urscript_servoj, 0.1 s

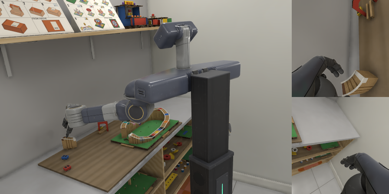R joints 88 29 -26 116 29 -104 -10, 299 -521 172, 0 0 -100, 83 -56 0, 96, tips 15 -12 123, 21 106 124, 4 106 125, -13 107 122, -28 104 102. L joints 37 82 -96 46 76 -37 -20, 733 348 119, 20 38 -90, -88 47 0, 52, tips 15 -14 124, 23 -80 125, 7 -80 126, -10 -40 66, -21 -39 59. Torso joints 638. Base. Camera -689 716 725, 79 -55 -28, -59 -80 -8
servoj([1.5416, 0.5048, -0.4617, 2.0234, 0.5032, -1.8188, -0.1726]) # right
rq_move(0) # right
set_thumb([0.015, -0.012, 0.123]) # right
set_index([0.021, 0.106, 0.124]) # right
set_middle([0.004, 0.106, 0.125]) # right
set_ring([-0.013, 0.107, 0.122]) # right
set_little([-0.028, 0.104, 0.102]) # right
servoj([0.6397, 1.4269, -1.6831, 0.7943, 1.3200, -0.6419, -0.3505]) # left
rq_move(118) # left
set_thumb([0.015, -0.014, 0.124]) # left
set_index([0.023, -0.080, 0.125]) # left
set_middle([0.007, -0.080, 0.126]) # left
set_ring([-0.010, -0.040, 0.066]) # left
set_little([-0.021, -0.039, 0.059]) # left
set_torso([0.638])
set_base([0.000, 0.000, 0.0000])

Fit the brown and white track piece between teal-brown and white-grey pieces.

servoj([0.6279, 1.3869, -1.6847, 0.7656, 1.3026, -0.6102, -0.3591]) # left
set_thumb([0.015, -0.013, 0.124]) # left
set_middle([0.006, -0.081, 0.126]) # left
set_little([-0.021, -0.039, 0.060]) # left
set_base([0.000, 0.000, 0.0001])
